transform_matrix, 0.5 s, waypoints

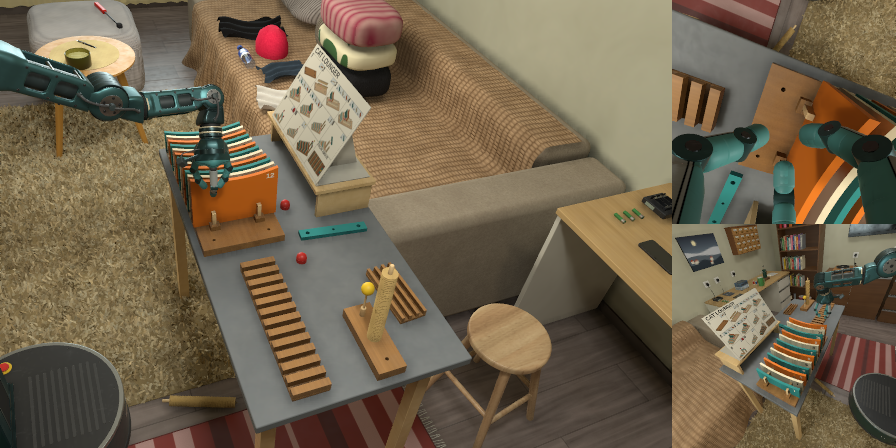R 596 43 990, -1 0 -100, 17 98 0, 30, tips 0 -23 152, 20 12 152, -20 12 152. Base. Camera 283 -1204 2014, 37 65 -66, 91 -41 11
matrix: -0.985 0.174 -0.007 0.596 0.174 0.985 0.005 0.043 0.007 0.003 -1.000 0.990; gripper: 0.030; thumb: 0.000 -0.023 0.152; index: 0.020 0.012 0.152; middle: -0.020 0.012 0.152
base: 0.000 0.000 0.000

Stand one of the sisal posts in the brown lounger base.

matrix: -0.995 0.095 -0.008 0.596 0.095 0.995 0.007 0.043 0.009 0.006 -1.000 0.989; gripper: 0.047; thumb: 0.000 -0.032 0.152; index: 0.027 0.016 0.152; middle: -0.027 0.016 0.152
